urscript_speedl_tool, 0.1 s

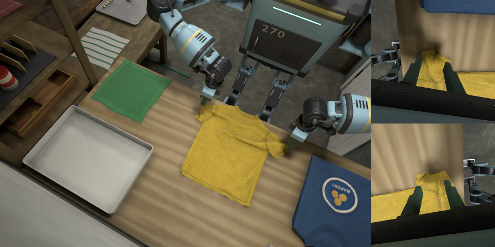R 125 880 584, -12 99 5, 40 0 92, 44. L 480 881 389, 11 99 -9, -62 0 -78, 44. Base. Camera 991, 4 89 46, 100 -4 0

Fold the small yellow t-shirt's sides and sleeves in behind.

speedl(in_tool([0.000, 0.000, 0.000, 0.00, 0.00, 0.00]), a=5) # right
rq_move(152) # right
speedl(in_tool([0.000, 0.000, 0.000, 0.00, 0.00, 0.00]), a=5) # left
rq_move(154) # left
set_base([-0.001, 0.010, -0.03])
